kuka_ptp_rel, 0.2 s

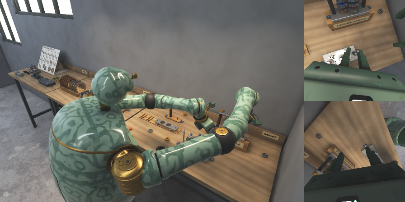R joints 107 17 -89 45 134 -120 -21, 647 -199 1052, 1 0 -100, -100 0 -1, 66. L joints 89 -4 -71 76 86 -115 -77, 577 -88 1022, 49 -6 -87, -12 -99 0, 24. Torso joints 297. Base. Camera -52 -618 1648, 42 76 -49, 87 -49 -2

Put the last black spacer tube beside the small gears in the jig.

R: PTP_REL {A1 0.00, A2 0.24, A3 0.02, A4 0.29, A5 0.01, A6 0.04, A7 0.03}
L: PTP_REL {A1 0.48, A2 6.64, A3 0.71, A4 6.36, A5 3.69, A6 -3.52, A7 3.73}
L: GRIP(35.5)
